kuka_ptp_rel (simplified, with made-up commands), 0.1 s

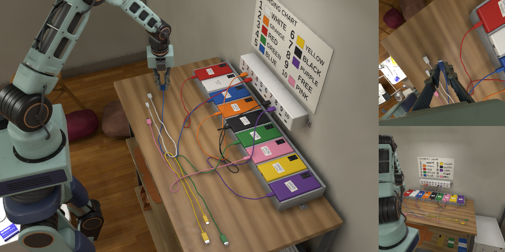R joints -34 43 0 98 10 34 -53, 469 330 85, 3 14 -99, 98 -20 0, 15. Torso joints 437. Base. Camera 240 -873 1087, 19 68 -71, 96 -28 -1

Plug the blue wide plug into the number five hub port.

PTP_REL {A1 1.34, A2 -1.06, A3 -1.31, A4 -0.55, A5 0.88, A6 1.24, A7 2.17}
GRIP(0.3)
